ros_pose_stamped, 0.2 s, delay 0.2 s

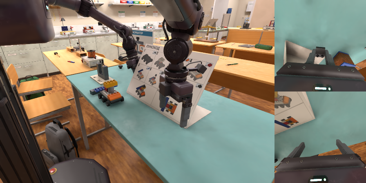R 458 -304 112, 0 0 -100, 0 -100 0, 110. L 551 200 52, 18 -23 -96, 78 62 0, 31. Base. Camera 190 -657 402, 34 83 -44, 92 -39 -2
right_pose: {position: {x: 0.4576, y: -0.3038, z: 0.1116}, orientation: {x: -1.000, y: 0.000, z: 0.001, w: 0.001}}
right_gripper: {position: 0.1100}
left_pose: {position: {x: 0.5509, y: 0.2001, z: 0.0524}, orientation: {x: 0.431, y: 0.890, z: -0.064, w: 0.134}}
left_gripper: {position: 0.0309}
base: {forward: 0.0000, left: 0.0000, turn_left: 0.000}

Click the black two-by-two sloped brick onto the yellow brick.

right_pose: {position: {x: 0.4574, y: -0.3036, z: 0.1117}, orientation: {x: -1.000, y: 0.000, z: 0.001, w: 0.001}}
left_pose: {position: {x: 0.4978, y: 0.1888, z: 0.0789}, orientation: {x: 0.691, y: 0.707, z: -0.103, w: 0.106}}
left_gripper: {position: 0.0000}
base: {forward: 0.0002, left: -0.0001, turn_left: 0.000}
